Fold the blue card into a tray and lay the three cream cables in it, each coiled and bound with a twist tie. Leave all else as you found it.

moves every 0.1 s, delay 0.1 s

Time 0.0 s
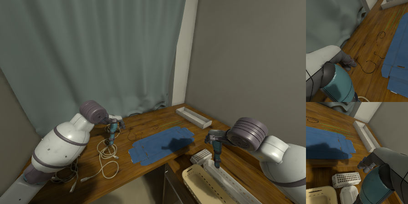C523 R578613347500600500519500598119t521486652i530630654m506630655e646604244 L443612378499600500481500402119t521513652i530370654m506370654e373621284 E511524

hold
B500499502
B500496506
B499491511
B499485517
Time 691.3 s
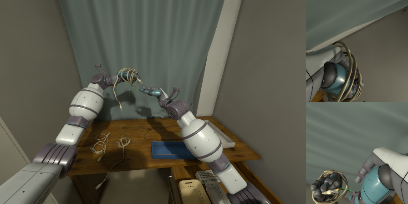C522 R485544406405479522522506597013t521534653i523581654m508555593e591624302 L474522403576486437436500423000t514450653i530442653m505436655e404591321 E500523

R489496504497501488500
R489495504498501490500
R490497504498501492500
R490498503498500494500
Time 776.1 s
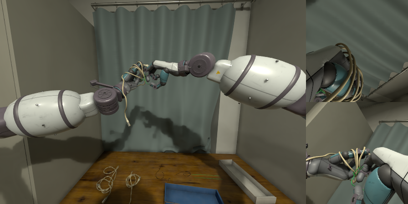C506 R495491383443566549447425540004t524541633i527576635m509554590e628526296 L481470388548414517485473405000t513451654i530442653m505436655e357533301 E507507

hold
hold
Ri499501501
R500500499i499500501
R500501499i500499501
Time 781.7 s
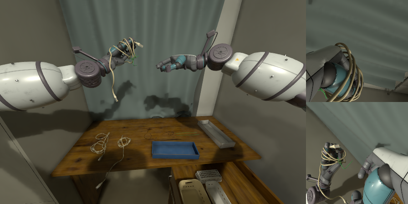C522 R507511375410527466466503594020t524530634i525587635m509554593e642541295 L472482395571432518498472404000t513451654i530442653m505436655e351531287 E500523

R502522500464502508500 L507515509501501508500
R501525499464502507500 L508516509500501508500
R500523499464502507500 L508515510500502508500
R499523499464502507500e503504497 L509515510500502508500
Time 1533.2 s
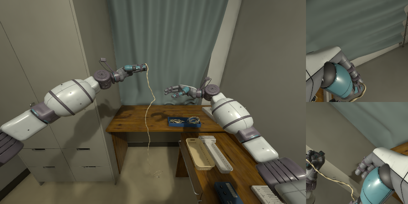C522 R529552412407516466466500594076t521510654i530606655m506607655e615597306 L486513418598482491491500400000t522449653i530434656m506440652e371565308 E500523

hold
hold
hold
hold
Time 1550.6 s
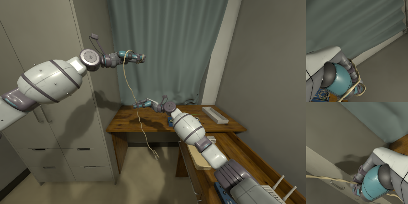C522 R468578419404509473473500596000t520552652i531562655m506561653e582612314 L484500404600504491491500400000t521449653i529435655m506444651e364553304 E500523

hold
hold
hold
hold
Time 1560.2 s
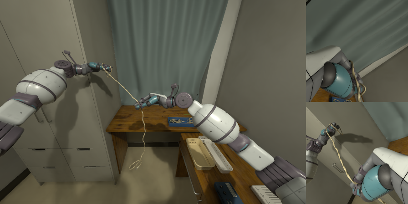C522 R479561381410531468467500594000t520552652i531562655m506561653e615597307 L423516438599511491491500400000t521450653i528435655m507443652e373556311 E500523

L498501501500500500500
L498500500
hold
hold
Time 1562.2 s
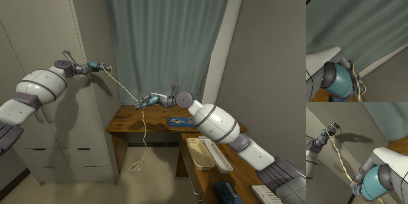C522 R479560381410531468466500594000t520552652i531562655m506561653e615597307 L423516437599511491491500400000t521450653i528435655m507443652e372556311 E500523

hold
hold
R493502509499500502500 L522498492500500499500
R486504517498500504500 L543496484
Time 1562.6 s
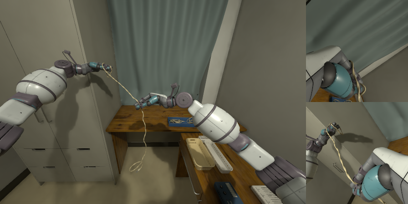C522 R479560381410531468466500594000t520552652i531562655m506561653e615597307 L424516437599511491491500400000t521450653i528435655m507443652e372556311 E500523

R482506522498500505500 L555497481500500499500e489513490
R483503524499500504500 L553497483500500498500e492508493
R486500525 L553500486e498506498
R489496526 L553503490e504504502
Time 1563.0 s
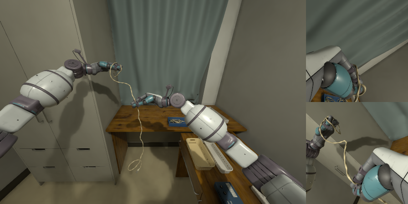C522 R472562390409525467466500594000t520552652i531562655m506561653e606600311 L446514430599509491491500400000t521450653i528435655m507443652e369560307 E500523

R492492528501501498500 L552506495500500501500
R494488530502501496500 L552511498
R494484528502501493500 L549517500500500502500
R493477523504501489500 L542522502500500504500
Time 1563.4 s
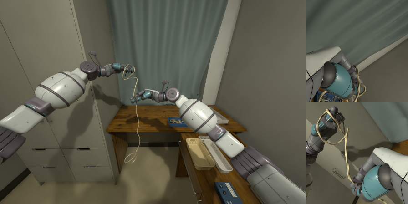C522 R469559401410527467466500594000t520552652i531562655m506561653e597596318 L465517428599509491491500400000t521450653i528435655m507443652e372562310 E500523

R492465506507501483500 L527529507500500506500e509502507
R492456489508501478500 L512537512501500507500e508504506
R497452477509503475500 L501541517501500508500
R502452473509505475500 L496540521501500508500
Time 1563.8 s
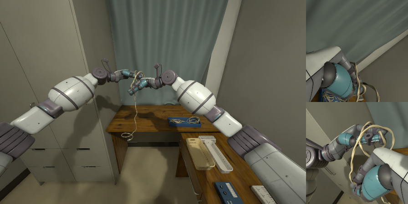C522 R466547404418548470466500594000t520552652i531562655m506561653e593576325 L477529431598517491491500400000t521450653i528435655m507443652e376564313 E500523

R508456474507508475500e508427503 L493540522501500508500
R511458478506511475500 L491540521501500508500
R513456479506513475500 L488537520501499508500
R512461479505512476500 L487535517500499508500
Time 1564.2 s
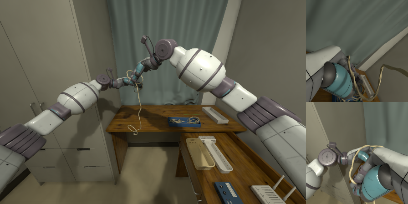C522 R470529395438577485477501597000t520552652i531562655m506561653e596547327 L475547440596528491490500400000t521450653i528435655m507443652e382568316 E500523

R507475486503508484500 L491521510
R502491495 L496506504e499497501
hold
R502501502
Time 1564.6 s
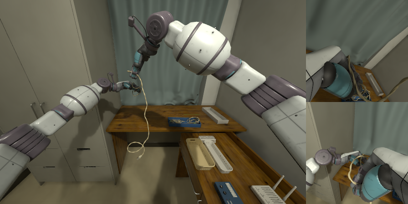C522 R474519390455589496490500599000t520552652i531562655m506561653e594529327 L471557444594534491491500400000t521450653i528435655m507443652e385569318 E500523

hold
hold
R498500498 L498500499
R497500499 L497499500
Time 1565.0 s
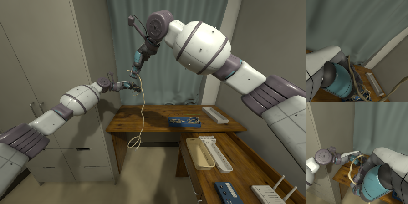C522 R474518390455589495489500599000t520552652i531562655m506561653e594529327 L471556444593535491491500400000t521450653i528435655m507443652e384568317 E500523

hold
hold
L501501500
hold
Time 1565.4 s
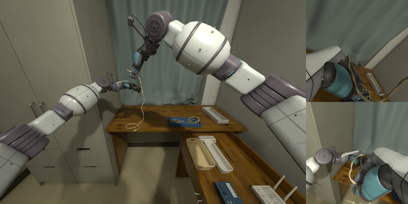C522 R474519390455589495489500599000t520552652i531562655m506561653e593529327 L471556444593535491491500400000t521450653i528435655m507443652e384568317 E500523

hold
hold
hold
hold
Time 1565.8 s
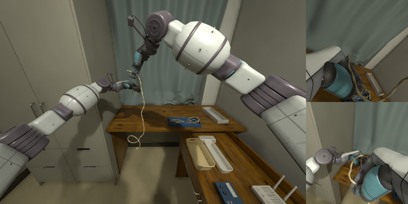C522 R474519389455589495489500599000t520552652i531562655m506561653e593529327 L471556444593535491491500400000t521450653i528435655m507443652e384568317 E500523

hold
hold
hold
hold
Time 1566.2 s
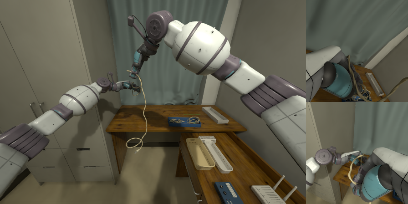C522 R474519389455589495489500599000t520552652i531562655m506561653e593529327 L471556444593535491491500400000t521450653i528435655m507443652e384568317 E500523

hold
hold
hold
hold
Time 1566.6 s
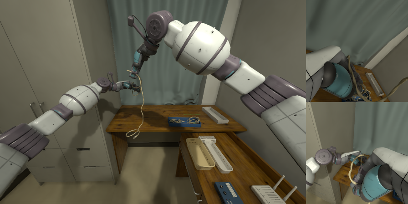C522 R474519389455589495489500599000t520552652i531562655m506561653e593529327 L471556444593535491491500400000t521450653i528435655m507443652e384568317 E500523

hold
hold
R504500500500501498500 L497517500500500501500
R508499500500502497500 L493535500
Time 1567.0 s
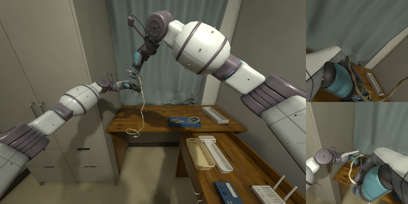C522 R474519389455589495489500599000t520552652i531562655m506561653e593529327 L471556444593535491491500400000t521450653i528435655m507443652e384568317 E500523

R510499500500502496500 L490547500500500501500
R509499501500502496500 L490544500501500501500e498520493
R509499501500502496500 L491543500e499518493
R510499500501502496500 L492543499500500501500e500519494
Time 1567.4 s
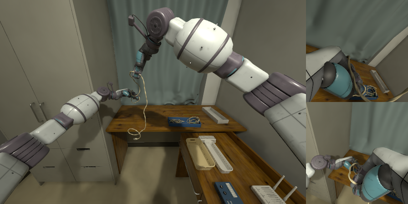C522 R478519390460591496492500600000t520552652i531562655m506561653e594527326 L467573444593536492491500400000t521450653i528435655m507443652e383576315 E500523

R510501500500502496500 L492546499e501521495
R510500500500502496500 L492544500500500502500
R509499501500502496500 L491543501
R509499500501502495500 L491544500500500502500
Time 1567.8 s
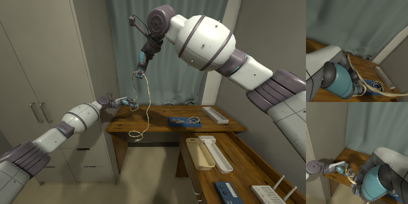C522 R482519390465594498495500600000t520552652i531562655m506561653e595525325 L463593444592538492491500400000t521450653i528435655m507443652e383584313 E500523

R510499500500502495500e503490496 L491544499
R510499500500502496500 L492542499500500501500
R510499500500503496500 L492544500500500501500
R509500501500503496500 L492542500e507515498
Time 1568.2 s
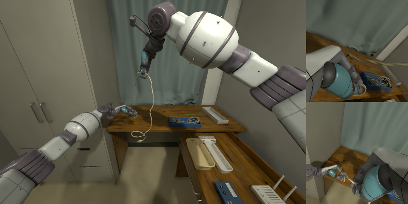C522 R487519390471596499499500600000t520552652i531562655m506561653e597522324 L460612444591540492491500400000t521450653i528435655m507443652e386593311 E500523

R506499501 L495527500500500501500
hold
L500500500
hold
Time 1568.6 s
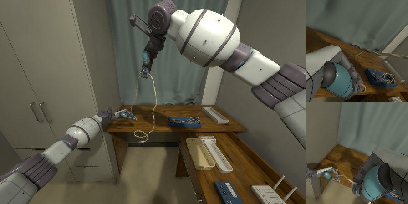C522 R489518390474597500501500600000t520552652i531562655m506561653e597520323 L458621443591541492491500400000t521450653i528435655m507443652e388597310 E500523

hold
hold
R500501502 L500501501
R500501502 L501501501
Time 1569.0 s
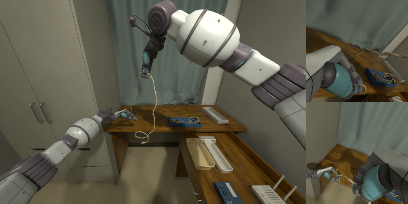C522 R489519390474597500501500600000t520552652i531562655m506561653e597520323 L458621444591541492491500400000t521450653i528435655m507443652e388597310 E500523

L501500501
hold
hold
hold
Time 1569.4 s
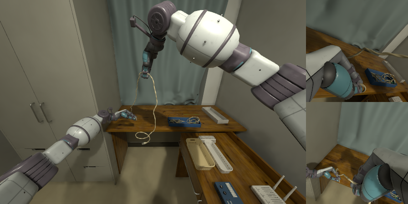C522 R489519391474597500501500600000t520552652i531562655m506561653e597520323 L458621444591541492491500400000t521450653i528435655m507443652e388597311 E500523

hold
hold
hold
hold
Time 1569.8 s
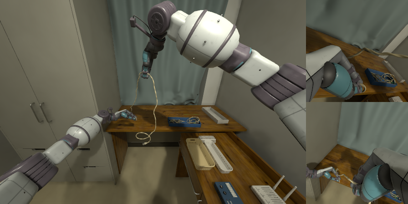C522 R489519391474597500501500600000t520552652i531562655m506561653e597520323 L458621444591541492491500400000t521450653i528435655m507443652e388597311 E500523

hold
hold
hold
hold
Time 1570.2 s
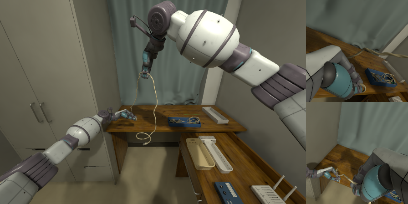C522 R489519391474597500501500600000t520552652i531562655m506561653e597520323 L458621444591541492491500400000t521450653i528435655m507443652e388597311 E500523

hold
hold
hold
hold
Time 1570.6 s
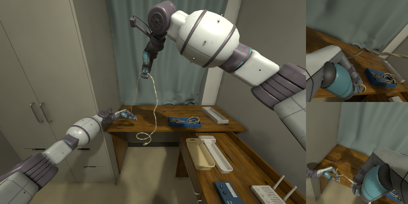C522 R489519391474597500501500600000t520552652i531562655m506561653e597520323 L458621444591541492491500400000t521450653i528435655m507443652e388597311 E500523

R494505493 L506480510
R487511485 L512459520
R484513481 L516446525
R485513482500499501500 L515450523
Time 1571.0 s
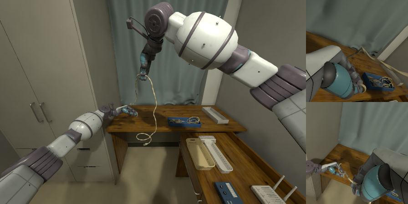C522 R485522387474597500501500600000t520552652i531562655m506561653e597521324 L461610449591540492491500400000t521450653i528435655m507443652e392593314 E500523

R484514484500497504500 L515449520499500499500e518468520
R483514485499496507500 L515447518500500498500e516468518
R483515487499494510500e508521501 L515447515500499497500e515471515
R483514489499493513500 L517447512500499496500e515473512
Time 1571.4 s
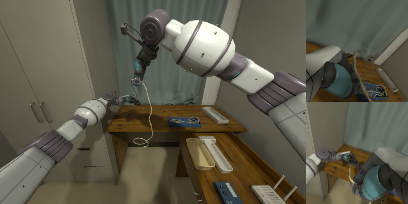C522 R478527380468595499497500600000t520552652i531562655m506561653e597526325 L467589458592539491491500400000t521450653i528435655m507443652e400579323 E500523

R484514491498492516500 L516445509500500496500e513474510
R485517492497491517500 L516446506500500495500e512476509
R486520495496491519500 L515447504499500494500e509479507
R486518498496491521500 L513443503500500494500e507477505
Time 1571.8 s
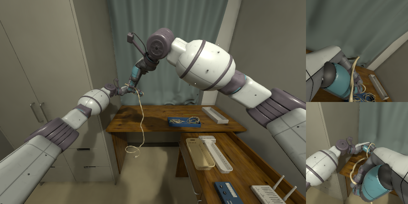C522 R471533377451587492486501599000t520552652i531562655m506561653e601539326 L473569461594533491491500400000t521450653i528435655m507443652e406569328 E500523

R487523501495492522500 L511447499499500494500e504480504
R489525504494492523500 L510446497499500493500e501482502
R491527506494493524500 L509444493500500492500e497484500
R494531509493494524500 L508447489500500492500e492488498
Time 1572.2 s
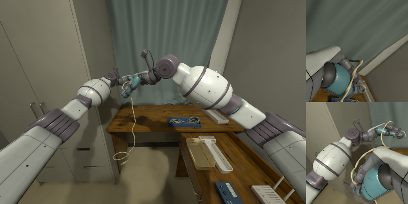C522 R464542376427565479473501596000t520553652i531562655m506561653e605560323 L479542461597523491491500400000t521450653i528435655m507443652e408559330 E500523

R497535512493495524500 L506448483499500492500e484492494
R500541514493497524500 L505451477499500492500e479495492
R504545517493499523500 L504454471499500492500e473498489
R506546520493500521500 L503455466500500493500
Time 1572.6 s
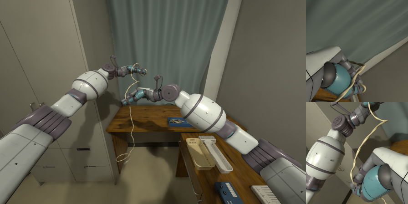C522 R462556380412535469467500594000t520553652i531562655m506561653e605586317 L482521453599512491491500400000t521450653i528435655m507443652e402555328 E500523

R507546524493500518500 L502462461500500494500
R507541528495500514500 L502465457500501495500
R508534532497500509500 L501471453e463494479
R508528536498500505500 L501476449e461491476
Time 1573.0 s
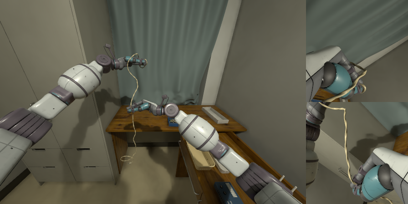C522 R465572391407512466466500594000t520553652i531562655m506561653e600609308 L483504436600505492492500400000t521450653i528435655m507443652e388555321 E500523

R508522539499501502500 L500481447e462492474
R507517541500502501500 L500485446e464493473
R506509547500505500500 L499493448e465495472
R505503549500507499500 L497500453499501500500e469498473
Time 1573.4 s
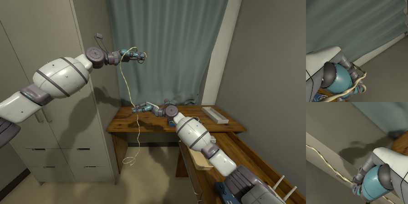C522 R469581408406508467467500594000t520553652i531562655m506561653e590615310 L484497414600504492492500400000t521450653i528435655m507443652e372551311 E500523

R503498533500506499500 L497502471e481500483
Le494501494
R501502502 L501502500500501500500
hold
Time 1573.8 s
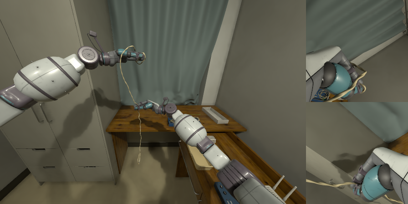C522 R470581419404509473473500596000t519553652i531562655m506561653e585611314 L483497404600504491491499400000t521450653i528435655m507443652e363550303 E500523

hold
R499500499
hold
R499499499
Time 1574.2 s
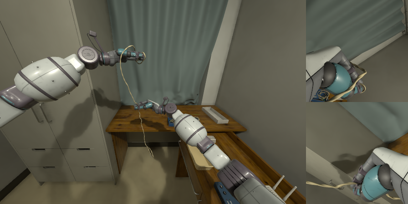C522 R470581419404509473473500596000t519553652i531562655m506561653e585611314 L483497404600503491491500400000t521450653i528435655m507443652e363551303 E500523

R499499499 L499500500
hold
L499499499
hold
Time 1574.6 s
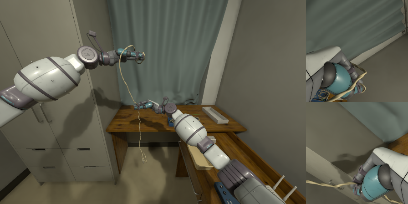C522 R470581419404509473473500596000t519553652i531562655m506561653e585611314 L482497404600503491491500400000t521450653i528435655m507443652e363551303 E500523

hold
hold
hold
hold
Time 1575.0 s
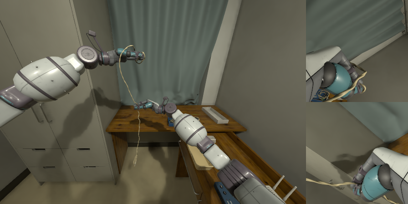C522 R470581419404509473473500596000t519553652i531562655m506561653e585611314 L482497404600503491491500400000t521450653i528435655m507443652e363551303 E500523

hold
hold
L500500500
hold
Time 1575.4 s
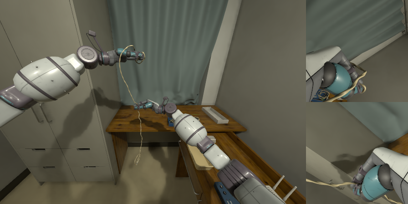C522 R470581419404509473473500596000t519553652i531562655m506561653e585611314 L482497404600503491491500400000t521450653i528435655m507443652e363551303 E500523

hold
hold
hold
hold
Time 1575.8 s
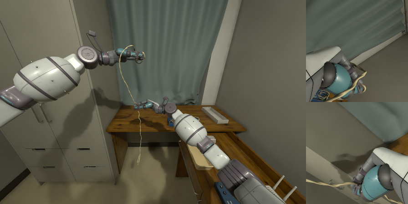C522 R470581419404509473473500596000t519553652i531562655m506561653e585611314 L482497404600503491491500400000t521450653i528435655m507443652e363551303 E500523

hold
hold
hold
hold
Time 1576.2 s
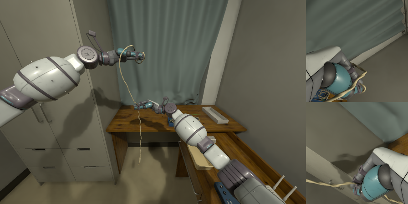C522 R470581419404509473473500596000t519553652i531562655m506561653e585611314 L482497404600503491491500400000t521450653i528435655m507443652e363551303 E500523

R499499487500498500500 L482501512
R499497474500496500500 L463502523
R499496468500495500500 L452504528e502511502
R499494469500496500500 L453504527e502507502
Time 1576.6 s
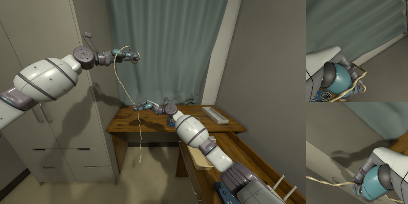C522 R469580412405509470470500595000t519553652i531562655m506561653e587612312 L473497410600504491491500400000t521450653i528435655m507443652e363553303 E500523

R500492470500497500500 L454507527e503507502
R501489472 L455510526e505508504
R502485473500498500500 L456511524e505506504
R503485474500499499500 L457514523e505505504
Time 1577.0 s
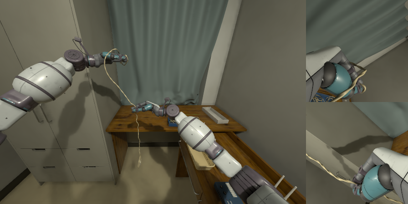C522 R469577401406509467467500595000t519553652i531562655m506562653e595614308 L456500420600504491491500400000t521450653i528435655m507443652e365556305 E500523

R504484476501499498500 L458515521500500501500e505503504
R506483478501499497500 L459515520e506501505
R508482479502499496500 L462515519500500502500e507499506
R510481479502500494500 L464516519e508497507
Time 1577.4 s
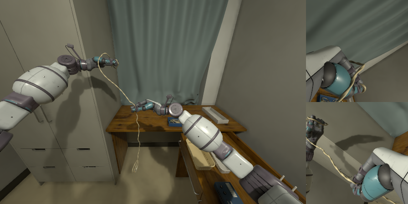C522 R471569389407513467467500594000t519553652i531562655m506562653e603610307 L436507430599505491491500400000t521450653i528435655m507443652e367558307 E500523

R517480477503500490500 L467518520501499503500e510493510
R522477477505499488500 L472517520501499504500
R516485485504499491500 L484511513500500504500
R507497494 L495506505
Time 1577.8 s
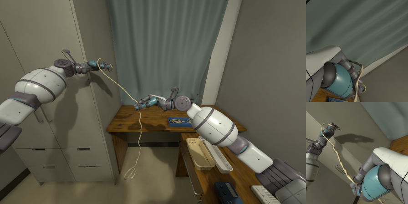C522 R478561380409527468467500594000t519553652i531562655m506562653e615600306 L423514438599509491491500400000t521450653i528435655m507443652e372555310 E500523

R501501500
hold
hold
hold
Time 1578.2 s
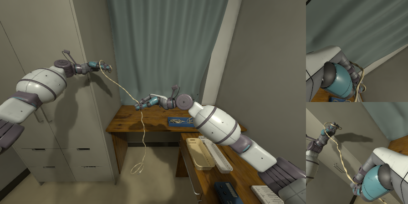C522 R479561380410528468466500594000t519553652i531562655m506562653e616597305 L422515438599510491491500400000t521450653i528435655m507443652e373554311 E500523

L502499499
R502500500
hold
hold
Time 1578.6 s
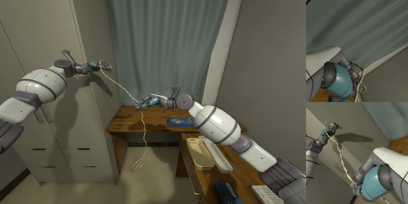C522 R479561380410528468466500594000t519553652i531562655m506562653e616597306 L423515438599510491491500400000t521450653i528435655m507443652e373554312 E500523

hold
hold
hold
R500500500
